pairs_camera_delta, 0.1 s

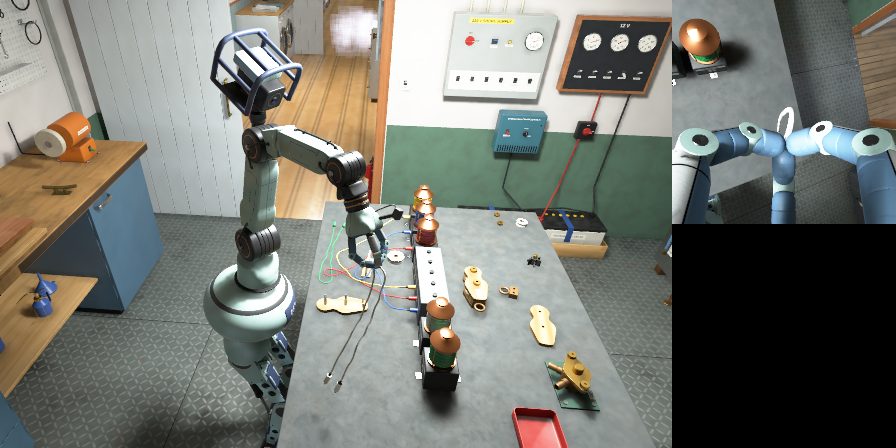R 99 104 1106, 30 94 16, -72 33 -61, 2, tips 0 -8 134, 9 6 134, -8 4 134. Base. Camera 1196, 1 -82 -57

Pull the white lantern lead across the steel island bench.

position x=+10 y=-36 z=+40 rotation rx=+0.3 ry=-4.4 rz=-2.5 grip=-2 thumb thumb_x=+0 thumb_y=+7 thumb_z=-5 index index_x=-10 index_y=-6 index_z=-7 middle middle_x=+9 middle_y=-5 middle_z=-7 | base forward=+0 left=+0 turn_left=+0.0
